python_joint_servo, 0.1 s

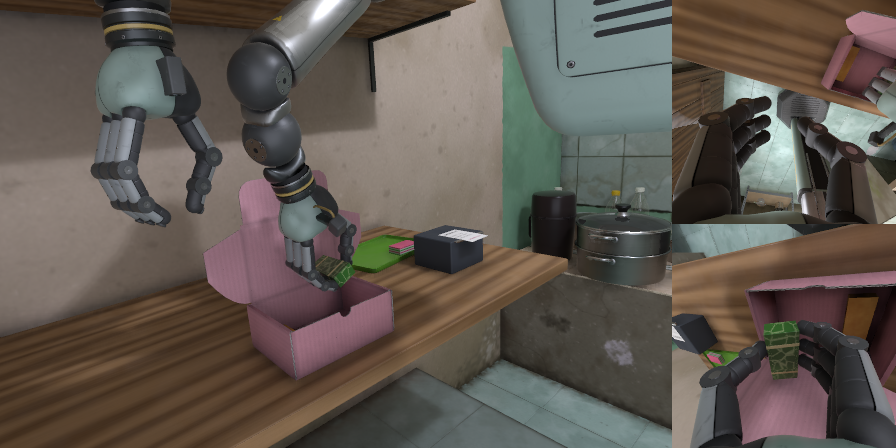R joints 105 -13 -125 90 -76 17 110, 449 -24 120, 2 -41 -91, 24 89 -40, 33, tips 0 -27 145, 23 23 147, 0 24 147, -23 22 147. L joints 131 46 -123 128 -72 20 -103, 428 230 276, 0 0 -100, 0 -100 0, 30, tips 0 25 145, 23 -23 147, 0 -23 147, -23 -23 147. Torso joints 825. Base. Camera 31 426 332, 65 -73 -22, -76 -65 -9
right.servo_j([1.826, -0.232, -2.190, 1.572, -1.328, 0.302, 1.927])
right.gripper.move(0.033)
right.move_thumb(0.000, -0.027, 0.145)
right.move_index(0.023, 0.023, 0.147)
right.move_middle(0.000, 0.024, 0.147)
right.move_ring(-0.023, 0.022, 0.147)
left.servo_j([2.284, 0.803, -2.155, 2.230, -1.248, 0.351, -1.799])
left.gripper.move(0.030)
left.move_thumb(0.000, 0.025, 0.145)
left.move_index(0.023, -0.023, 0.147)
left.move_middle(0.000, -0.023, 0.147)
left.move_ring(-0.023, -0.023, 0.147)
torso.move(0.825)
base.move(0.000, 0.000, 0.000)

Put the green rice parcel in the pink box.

right.servo_j([1.814, -0.232, -2.200, 1.567, -1.322, 0.291, 1.926])
right.gripper.move(0.018)
right.move_thumb(0.000, -0.023, 0.144)
right.move_index(0.023, 0.020, 0.146)
right.move_middle(0.000, 0.021, 0.146)
right.move_ring(-0.023, 0.019, 0.146)
left.move_index(0.023, -0.022, 0.147)
left.move_middle(0.000, -0.022, 0.147)
left.move_ring(-0.023, -0.022, 0.147)
